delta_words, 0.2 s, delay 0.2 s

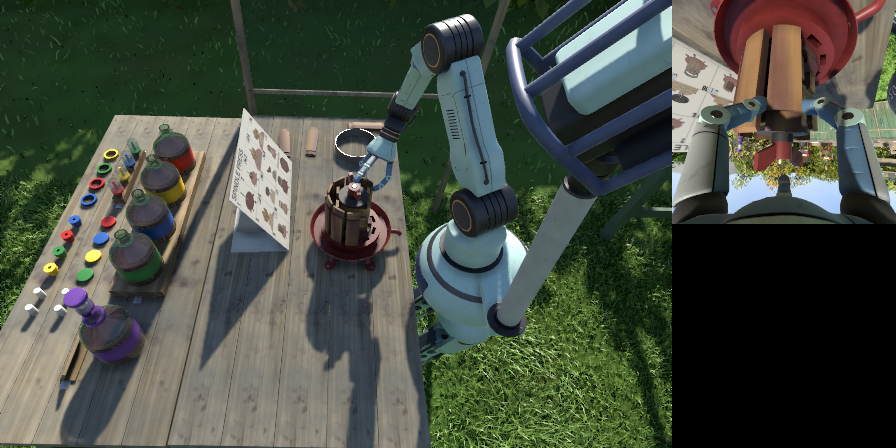R 123 956 900, -37 78 -50, 50 -28 -82, 98, tips 0 -29 148, 23 17 148, -98 57 127. Base. Camera 1165, 2 79 61, 100 -3 0

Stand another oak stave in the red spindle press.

R right 0 open 11t500494498i510506500m500500500 B500500500
